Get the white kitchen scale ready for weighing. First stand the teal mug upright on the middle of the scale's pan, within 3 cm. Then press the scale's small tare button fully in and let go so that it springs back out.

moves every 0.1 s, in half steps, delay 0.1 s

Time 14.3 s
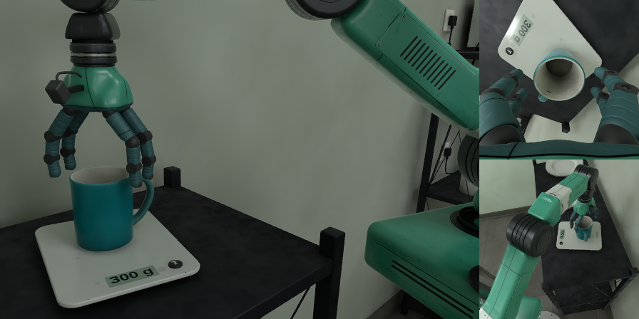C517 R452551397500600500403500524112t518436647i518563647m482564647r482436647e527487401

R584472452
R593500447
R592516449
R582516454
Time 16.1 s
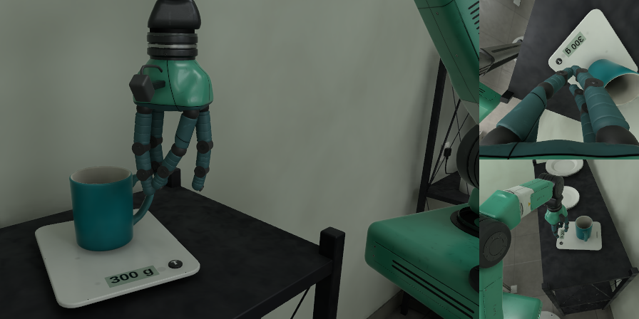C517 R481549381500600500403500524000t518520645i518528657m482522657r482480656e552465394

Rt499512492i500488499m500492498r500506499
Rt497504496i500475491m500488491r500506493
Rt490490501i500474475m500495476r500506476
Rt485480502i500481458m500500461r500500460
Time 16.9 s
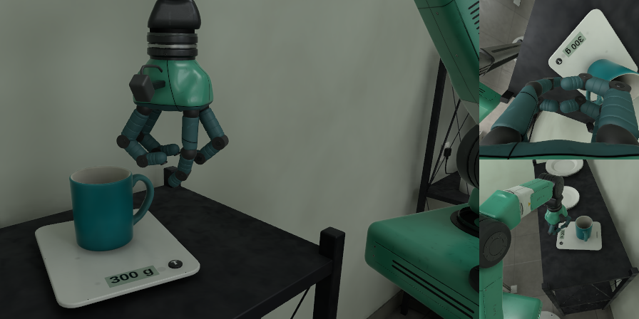C517 R481549381500600500403500524000t501499647i518511612m482509610r482491612e552465394

Ri500501497m500501499r500498497
R500506500t500502500i500499497r500499497
R500520500t500501500
R500542500
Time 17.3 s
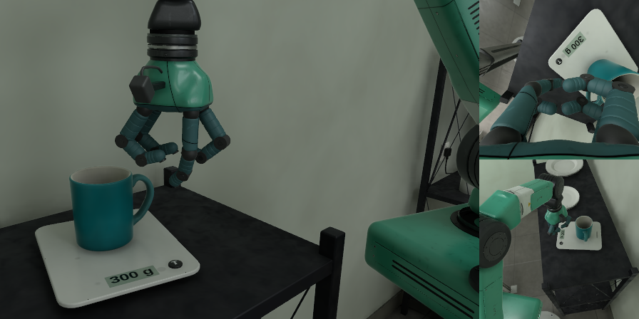C517 R481550381500600500403500524000t500499646i518512609m482511608r482489608e552465394

R500564500t500500501
R501582498
R501592498
R500588500
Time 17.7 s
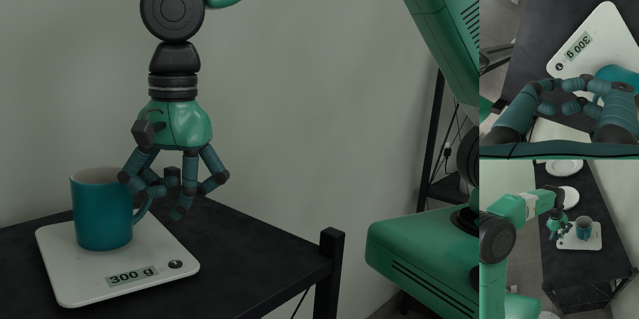C517 R481564381500600500403500524000t500500647i518512609m482511608r482489608e549468394

R500570500
R500548500
R500532500
R500524500
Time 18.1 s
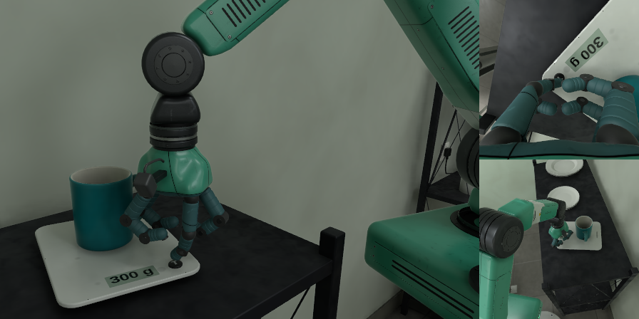C517 R481577381500600500403500524000t500500647i518512609m482511608r482489608e543472392

R500522500
R497526501
hold
hold
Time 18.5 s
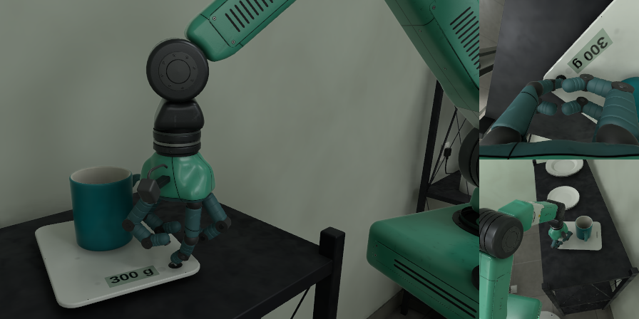C517 R482578380499600500403499524000t500502645i518512609m482511608r482489608e542472392

R493508501t500496502
R495492502t500496503
R498460499
R509426495t501498502
R522402488t501500500
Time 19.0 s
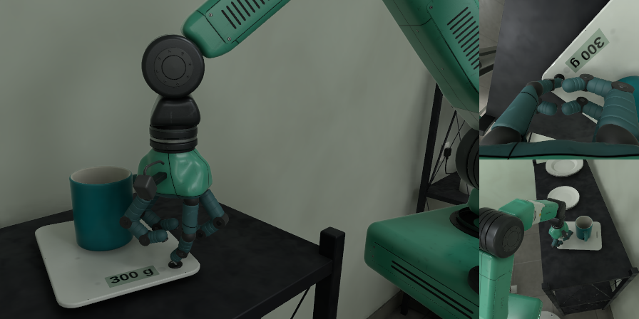C517 R481575381500600500403500524000t500499648i518512609m482511608r482489608e544471393

R534398481t500501499
R534406480
R534416481
R526436485t500501500
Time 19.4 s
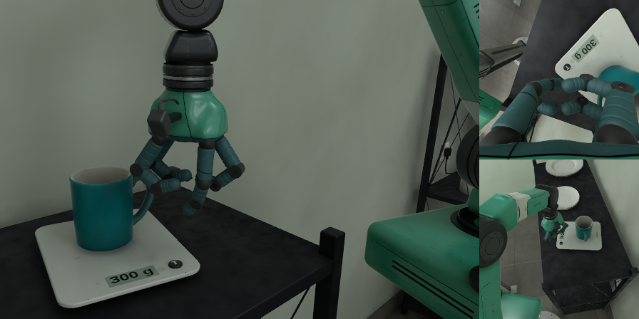C517 R487555377500600500403499524000t500499647i518512609m482511608r482489608e555464393

R517458490
R507480494
hold
hold
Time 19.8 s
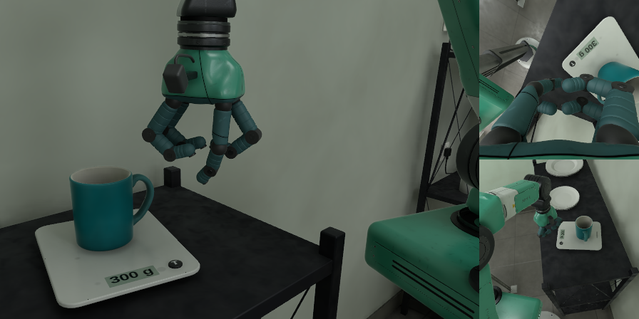C517 R491546375500600500403500524000t500500647i518512609m482511608r482489608e561461393

hold
Rt501496501i500500503m500501504r500499504
Rt505478506i500509520m500510521r500491521
Rt510454507i500533537m500534537r500467537
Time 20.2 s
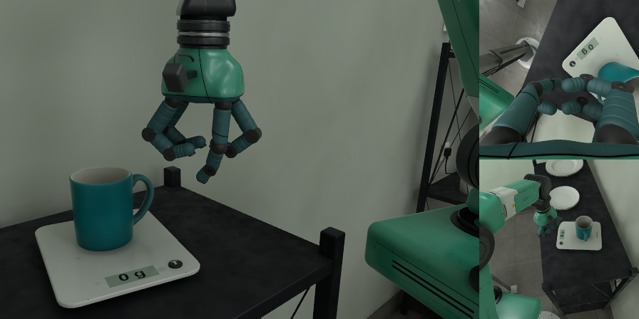C517 R491546375500600500403500524000t500500647i518512609m482511609r482489609e561461393

Rt514439500i500550533m500550533r500450533
Rt511451495i500552517m500552517r500448517
Rt506469492
Rt504487495i500516498m500516498r500484498
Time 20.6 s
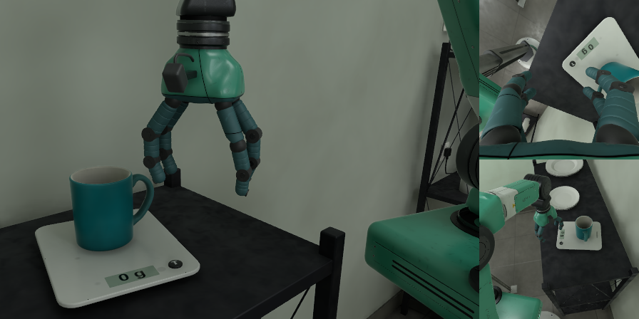C517 R491546375500600500403500524103t514439651i518558648m482558648r482442648e561461393

Rr500495499
Rt502498499
hold
hold
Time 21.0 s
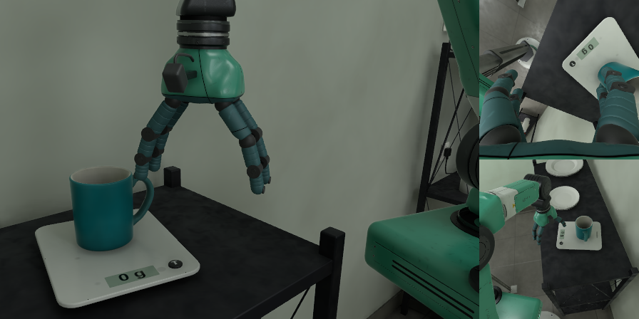C517 R491546375500600500403500524126t518426646i518574647m482574647r482426647e561461393

hold
hold
hold
hold
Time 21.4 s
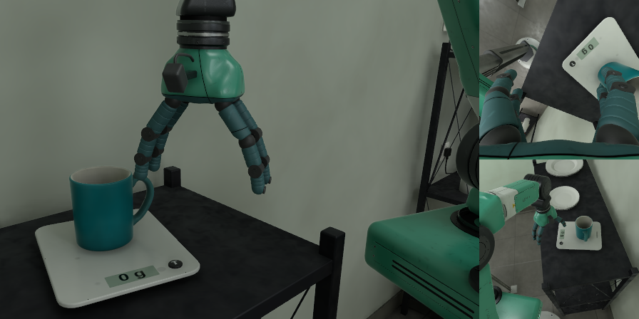C517 R491546375500600500403500524126t518426646i518574646m482574646r482426647e561461393

hold
hold
hold
hold
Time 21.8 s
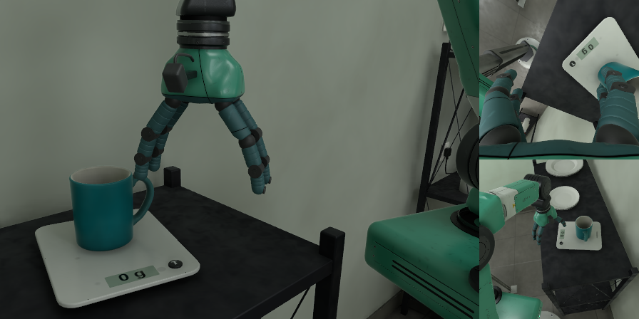C517 R491546375500600500403500524126t518426646i518574646m482574646r482426647e561461393

done
